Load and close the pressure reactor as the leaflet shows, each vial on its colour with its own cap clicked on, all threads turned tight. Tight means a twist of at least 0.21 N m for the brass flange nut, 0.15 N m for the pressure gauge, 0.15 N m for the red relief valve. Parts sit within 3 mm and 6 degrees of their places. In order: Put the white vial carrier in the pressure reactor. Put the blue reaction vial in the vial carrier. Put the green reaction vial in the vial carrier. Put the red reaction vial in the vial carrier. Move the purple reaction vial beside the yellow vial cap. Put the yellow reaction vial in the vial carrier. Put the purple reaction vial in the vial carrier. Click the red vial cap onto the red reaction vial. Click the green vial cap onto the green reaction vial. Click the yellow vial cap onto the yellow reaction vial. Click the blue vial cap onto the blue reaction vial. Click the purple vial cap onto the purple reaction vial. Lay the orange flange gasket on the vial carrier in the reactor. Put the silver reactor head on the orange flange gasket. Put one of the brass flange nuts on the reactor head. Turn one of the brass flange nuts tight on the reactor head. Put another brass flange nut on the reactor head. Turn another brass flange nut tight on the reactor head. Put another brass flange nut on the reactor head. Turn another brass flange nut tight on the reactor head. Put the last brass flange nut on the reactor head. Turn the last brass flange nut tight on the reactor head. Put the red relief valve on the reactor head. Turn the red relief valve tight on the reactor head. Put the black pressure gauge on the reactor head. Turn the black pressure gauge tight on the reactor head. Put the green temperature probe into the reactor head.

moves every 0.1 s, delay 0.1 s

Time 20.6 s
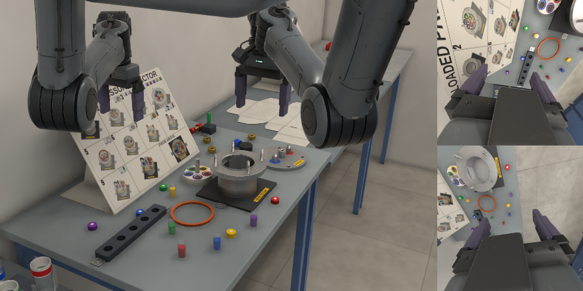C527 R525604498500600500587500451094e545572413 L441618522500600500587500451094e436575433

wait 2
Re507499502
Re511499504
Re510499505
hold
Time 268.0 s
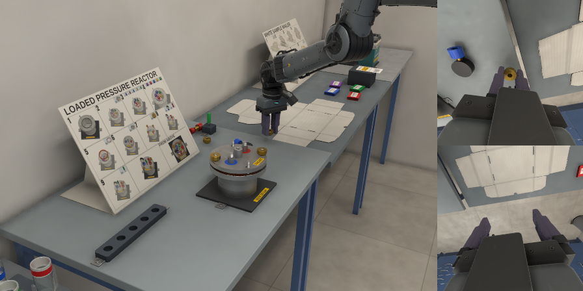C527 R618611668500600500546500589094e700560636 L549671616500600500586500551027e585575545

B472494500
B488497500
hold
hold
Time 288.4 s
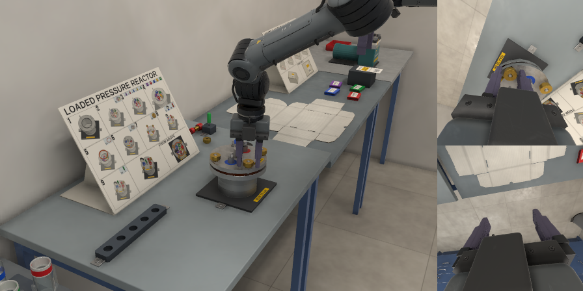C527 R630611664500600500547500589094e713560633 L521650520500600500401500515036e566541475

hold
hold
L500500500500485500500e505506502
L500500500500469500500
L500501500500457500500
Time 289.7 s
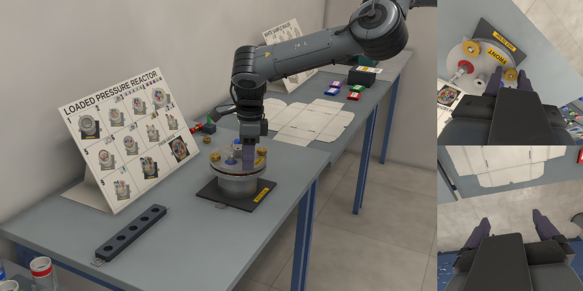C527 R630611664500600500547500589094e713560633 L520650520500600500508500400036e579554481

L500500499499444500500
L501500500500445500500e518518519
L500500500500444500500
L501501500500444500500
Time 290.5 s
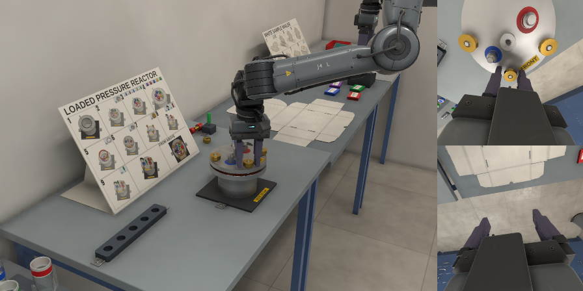C527 R630611664500600500546500589094e713560633 L521650520500600500599500514036e594569500

L500500501500445500500
L500500501499444500500
L499500500499444501500
L500500500500445501500
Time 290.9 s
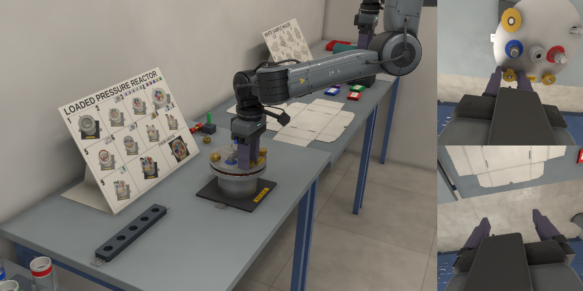C527 R630611664500600500546500589094e713560633 L521650520501600500544500590036e600574515

L501500500500445500500
L500499501500445500500
L499499500499445500500
L499500500499445500500
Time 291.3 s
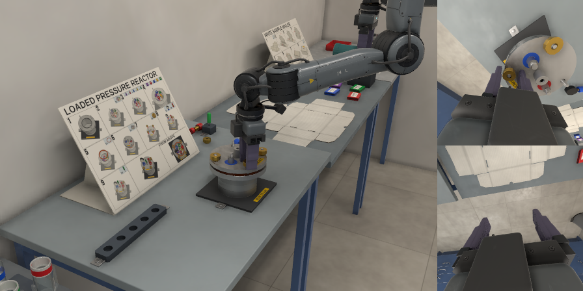C527 R630611664500600500546500589094e713560633 L521650520500600501471499596036e606576525

L500500501500445501500
L500500501500444501500
L500501500499444500500
L498500500499445500500
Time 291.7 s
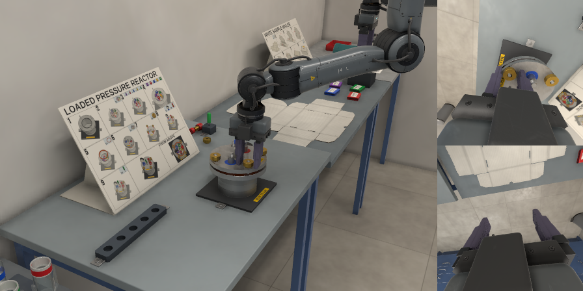C527 R630611664500600500546500589094e713560633 L521650520500600500405500530036e609576531

L499500500500445500500
L500500500500444500500
L500500500500444500500
L499500500499445500500e494499507
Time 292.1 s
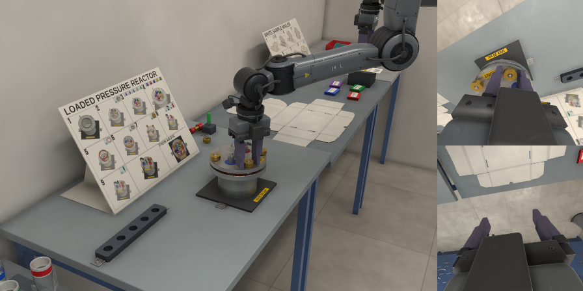C527 R630611664500600500546500589094e713560633 L521650521500600500415500447036e607576535

L499500499499445500500
L499500498500444500500
L499500500500447500464
L500500500500461500500
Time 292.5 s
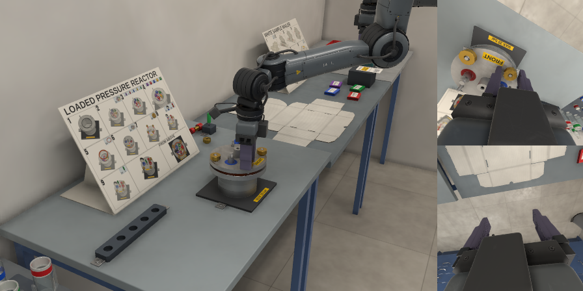C527 R630611664500600500546500589094e713560632 L520650520500600501485500401036e603576540

L501500499500477500500e496500503
L501500499499490499500
hold
hold
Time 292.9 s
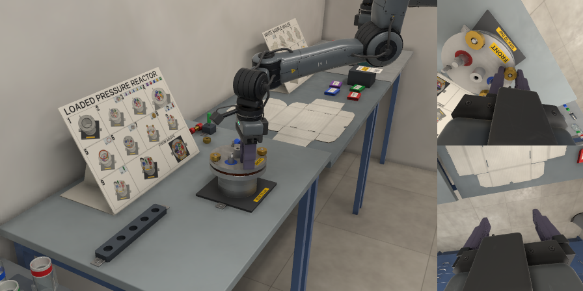C527 R630611664500600500547500589094e713560633 L520650520500600500516500401027e600575542

L500500502500501500500
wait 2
L500500502500515500500
L500500502500531500500
L501500502500544500500
L501500502500553500500
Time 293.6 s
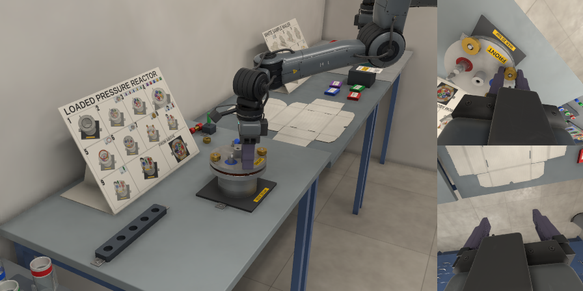C527 R630611664500600500546500589094e713560633 L520650520500600500494500400027e602576541

L501500502500556500500
L501500501500556500500
L501500501500556500500
L500500500499556500500
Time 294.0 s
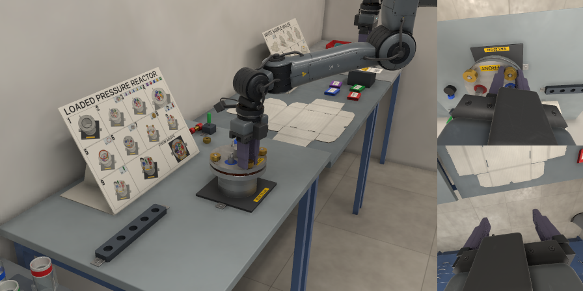C527 R630611664500600500546500589094e713560633 L520650520500600500423500436027e606576536

L500500500499556500500
L500500500500556500500
L499500500500556500500
L499500500500555500500
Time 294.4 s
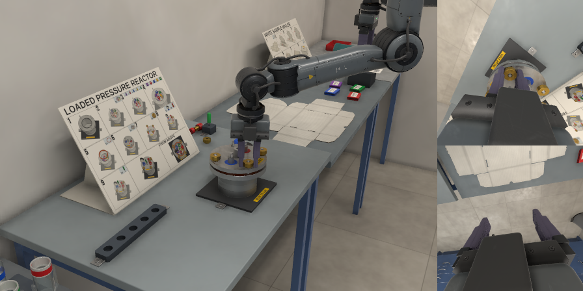C527 R630611664500600500546500589094e713560633 L521650521500600500401500517027e609576532

L499500500500555500500e496499484
L498500500499556500500
L498500500499556500500
L497500500500556500500
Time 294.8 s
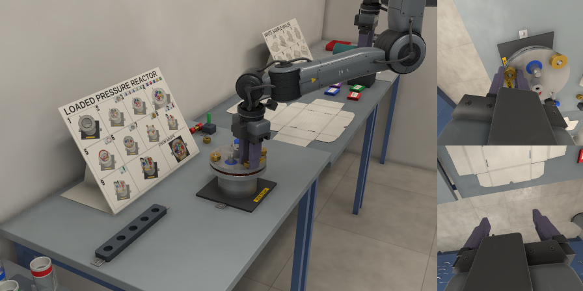C527 R631611664500600500546500589094e713560632 L521650520500600500439500579027e607576526

L497500500500556500500
L497500501500555501500
L496500501500555501500
L496500502500556501500
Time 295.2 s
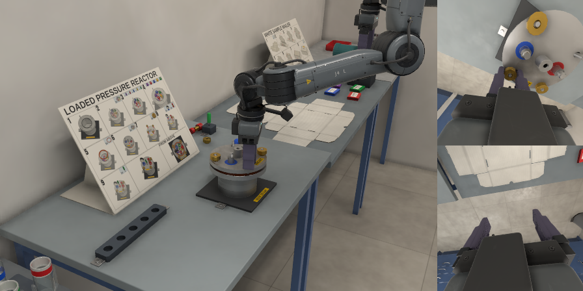C527 R631611664500600500546500589094e713560632 L522650520501600500529500596026e603575518

L497500502501556501500
L497500502501556500500
L497500503500555500500
L498500503500555500500
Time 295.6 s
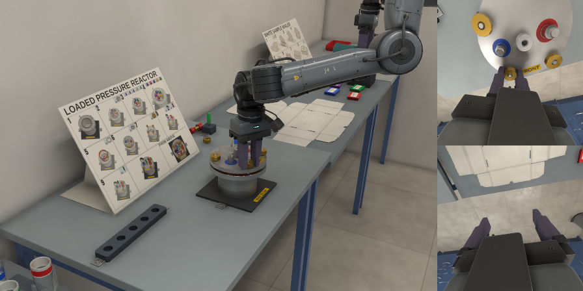C527 R630612664500600500546500589094e713560632 L521651519501600500592500540026e596571505

L498500503501555500500
L498500503501556500500e483484474
L499500503501556500500
L499500504501556500500
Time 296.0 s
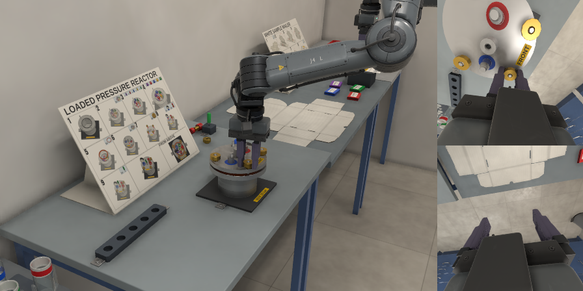C527 R630612664500600500547500589094e713560632 L521651519500600499591499458026e589564491

L499500504501555500500e483483483
L500500503501555500500e484485486
L500500503500555500500
L500500503500555499500
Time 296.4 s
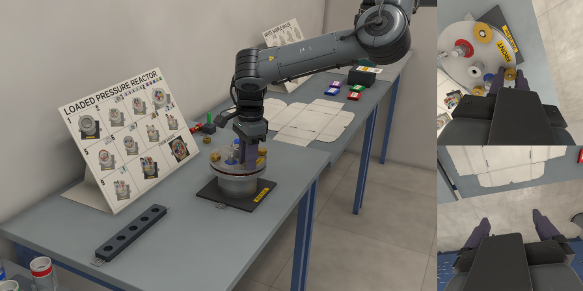C527 R630612664500600500546500589094e713560633 L520651520500600500528500404026e581557483

L501500503500555499500
L501500502500553500500e487486493
L501500502501539500500
L501500501500523500500
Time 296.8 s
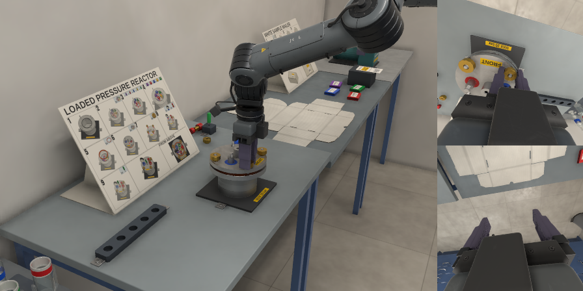C527 R630611664500600500546500589094e713560633 L520651520500600500447500415026e574549479

L501500501500510500500
L501500501500503500500
hold
hold
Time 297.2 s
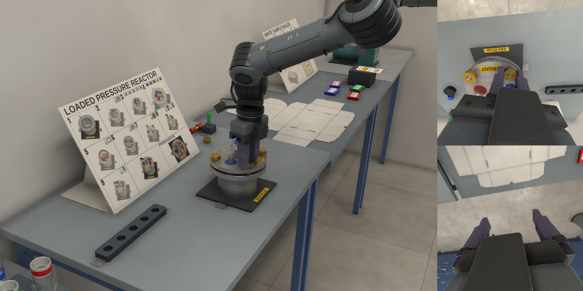C527 R630611664500600500547500589094e713559632 L520651520500600500430500429026e572548478

L501500501500506500500
L501500501500511500500
L501500501500511499500
L501500501500508499500
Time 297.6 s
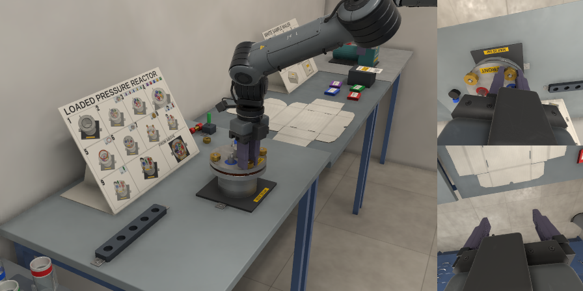C527 R630611664500600500546500589094e713559632 L520651520500600500425499434026e571547477

L501500501501504500500
hold
hold
L501500501500507500500
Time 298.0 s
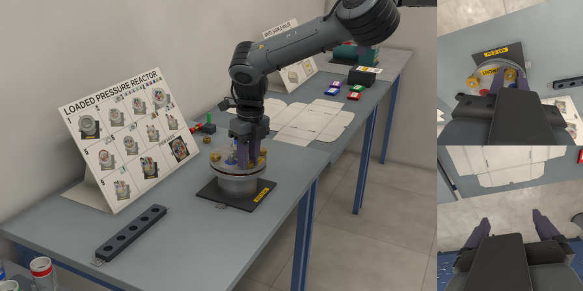C527 R630611664500600500546500589094e713559632 L520651520500600500419500441026e571546477

L501500501500513500500
L501500501500512499500
L500500501500508499500
L500500501500505500500
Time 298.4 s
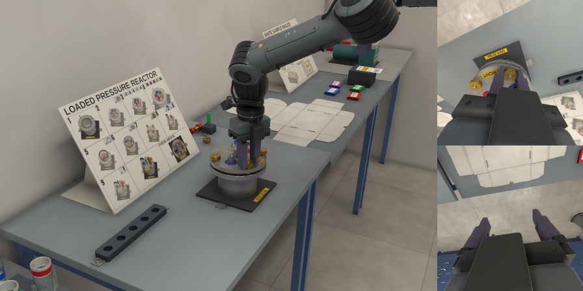C527 R630611664500600500546500589094e713559632 L520651520500600500412500453026e570545477

hold
hold
L500500500500509500500
L501500500500517500500
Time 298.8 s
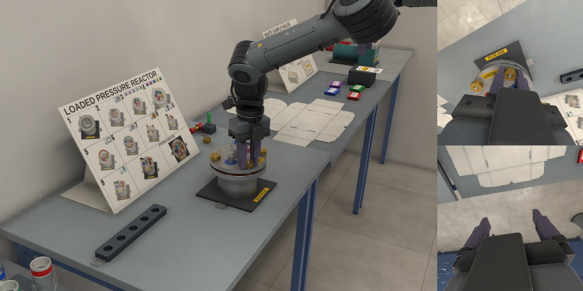C527 R630611664500600500546500589094e713559632 L520651520500600500410500456026e569545477

L501500500500524500500e497497498
L501500500500527500510
L500500500500522500509
L500500500500514500500
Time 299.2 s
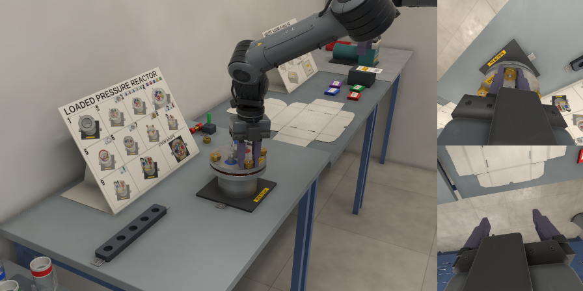C527 R630612664500600500547500589094e713560633 L521651520500600500402500481027e568543476

L500500500500506500500
hold
hold
hold
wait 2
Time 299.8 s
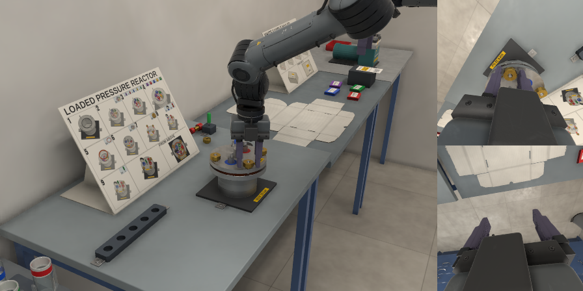C527 R630611664500600500546500589094e713560633 L521651520500600500400500499036e567543476

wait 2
L500495500
L500488500
L500480500
L500475500
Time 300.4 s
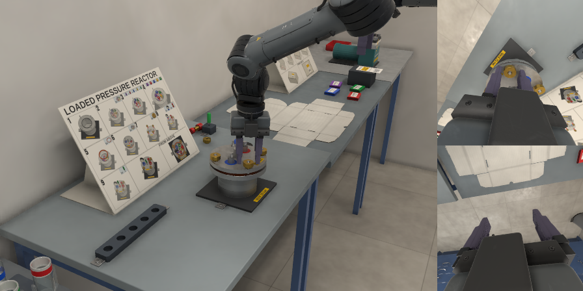C527 R630611664500600500546500589094e713560633 L521648520500600500400500498036e567541475

L500478500
L500485500
L501493501
L500498500
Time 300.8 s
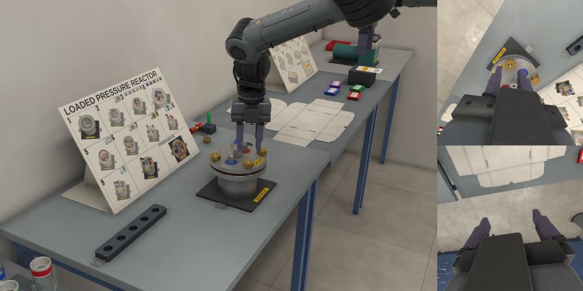C527 R630611664500600500547500589094e713560633 L521639520500600500400500498036e566536472

hold
hold
B501500500
B509502500
B523506500
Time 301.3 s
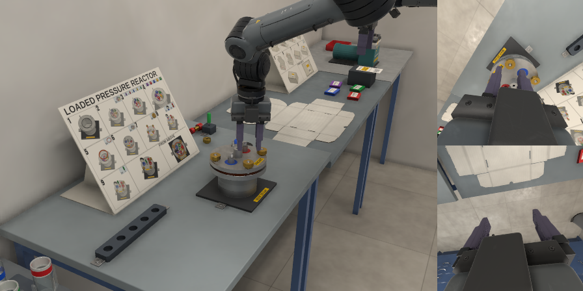C527 R630611664500600500546500589094e713560633 L521638520500600500400500498036e565536471

B538509500
B547511500
B549511500
B544510500
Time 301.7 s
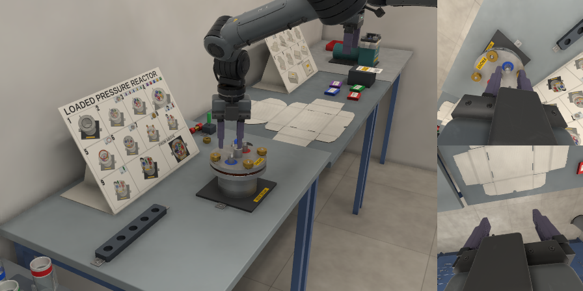C527 R616611668500600500547500589094e698560636 L506638524500600500400500498036e551536475

B533508500
B518504500
hold
hold
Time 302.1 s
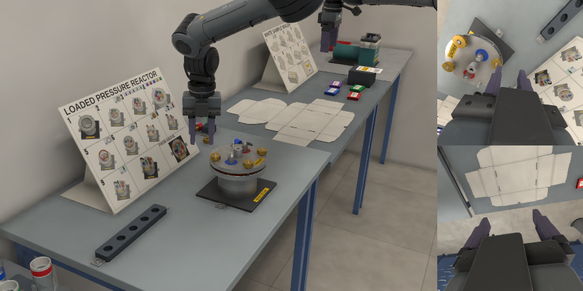C527 R600611672500600500547500589094e683560640 L490638528500600500400500498036e535536479

hold
hold
hold
hold
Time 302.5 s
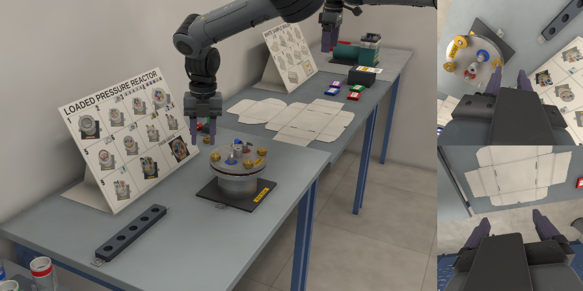C527 R601611672500600500546500589094e683560640 L491638528500600500400500498036e536536479

L500500509500498500504
L500500520500494500500
L501500536500489500500
L501500549500486500500
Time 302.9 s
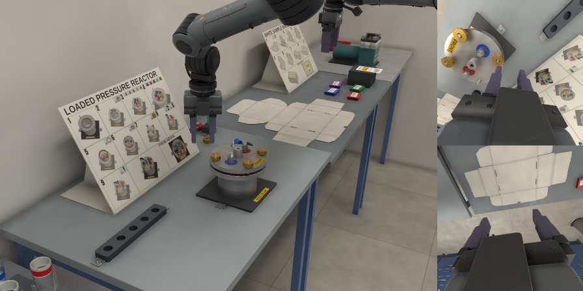C527 R601611672500600500547500589094e683560640 L491638532500600500400500494036e535538481

L501500559500484500500
L501501562500481500500
L501503561500476500500e484519546
L500507558500469500500e482513546
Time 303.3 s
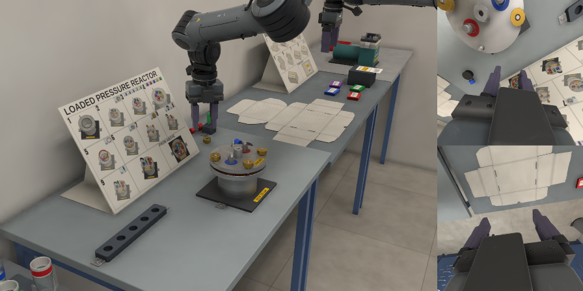C527 R601611672500600500546500589094e683560641 L492639557500600500405500469040e532550498

L499513549500459500500
L501519539500451500500
L502521534500447500500
L500521533500446501500
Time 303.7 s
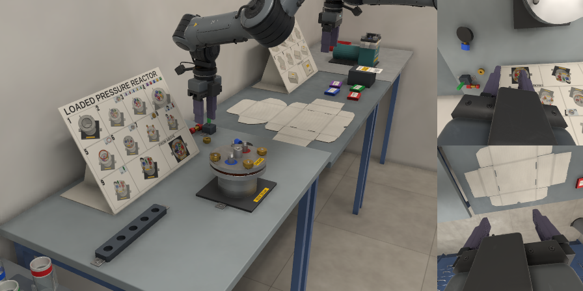C527 R601611672500600500546500589094e683560641 L492644579500600500439500420040e528558517

L500521532500446501500e518518533
L501522531500447501500e520516533
L501522531500447500500
L500521532500446501500
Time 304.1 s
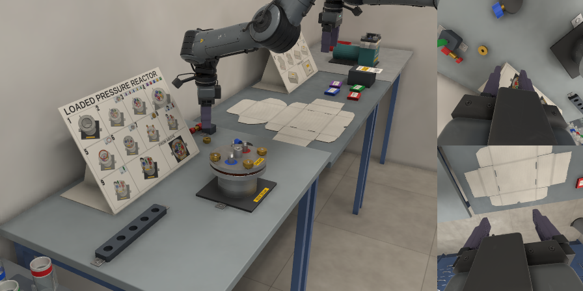C527 R601611672500600500546500589094e683560641 L492654594500600500518500402040e535565533

L500521532500446501500
L500522531500448501500
L499519526500457501500
L499516519501468501500
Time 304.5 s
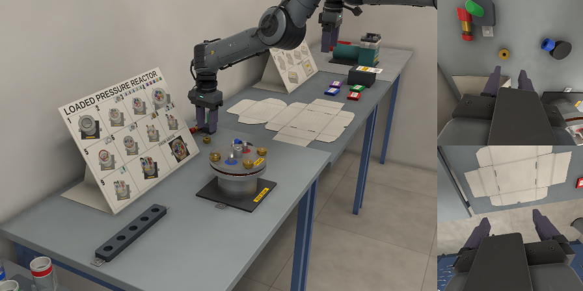C527 R601611672500600500546500589094e683560640 L492662606501600500578499438040e540568548

L498514509500481501500
L499511503500493501500
L499507501
hold
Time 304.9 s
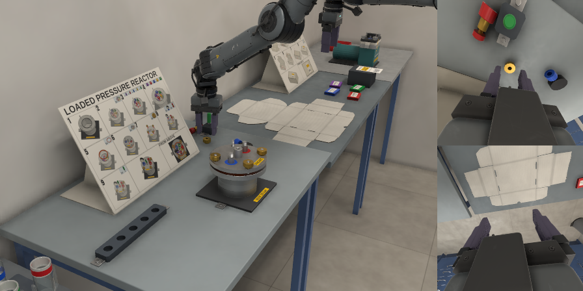C527 R601611672500600500546500589094e683560640 L492670614501600500597500475040e541566557

L499501500
hold
hold
L500506499
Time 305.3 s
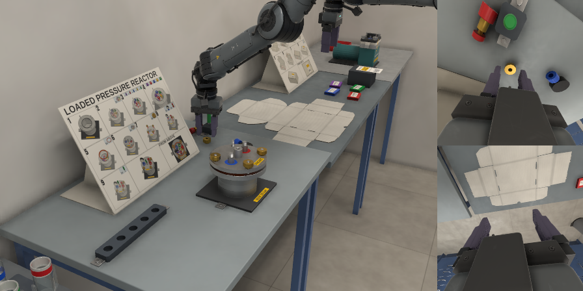C527 R601611672500600500546500589094e683560640 L492671613500600500597500475040e540566557

L500513499
L500513501
L500510501500499500500
L500507500
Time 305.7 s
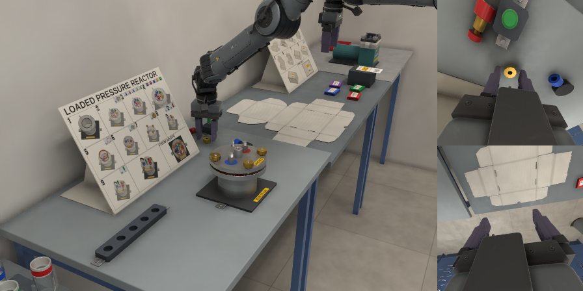C527 R601611672500600500547500589094e683560640 L492674613500600500597500475040e538564561

L500504500
hold
L500500500
L499499500500500501460
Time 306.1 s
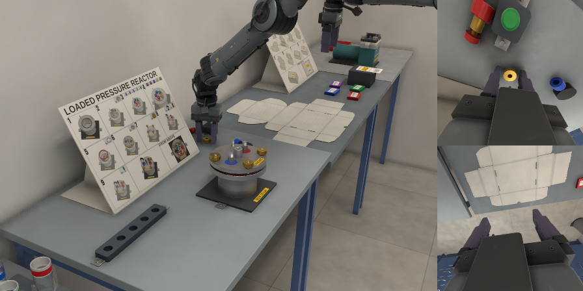C527 R601611672500600500546500589094e683560640 L492677613500600500597500476040e537562564

hold
hold
hold
hold
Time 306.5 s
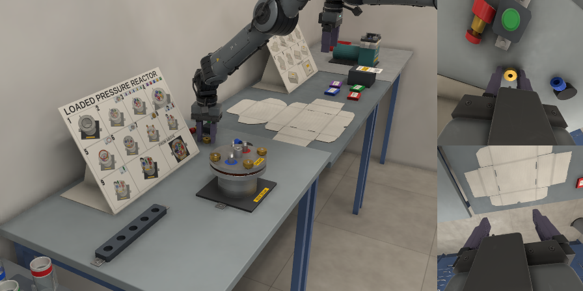C527 R601611672500600500546500589094e683560640 L492677613499600500597501476028e538563564

hold
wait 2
L501492500
L501483498500499499500
L504475488500495499500
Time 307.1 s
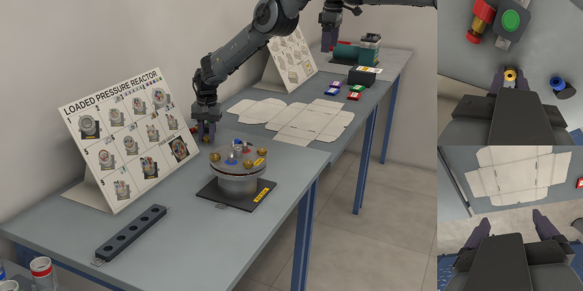C527 R601611672500600500546500589094e683560640 L492676614499600500597501476026e539564562

L507469479500490500500
L511464469500486500500
L512460463500483500500
L512458459500481500500
